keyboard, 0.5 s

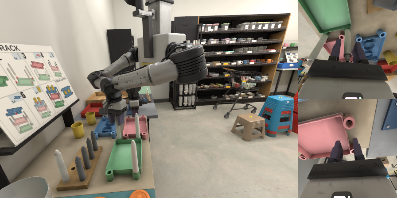R -101 373 781, 0 100 0, -7 0 100, 30. L -163 303 567, 0 100 0, -93 1 37, 35. Base. Camera 1280, -1 33 94, 100 4 0

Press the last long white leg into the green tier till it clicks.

L> a1 r26 w1 z7
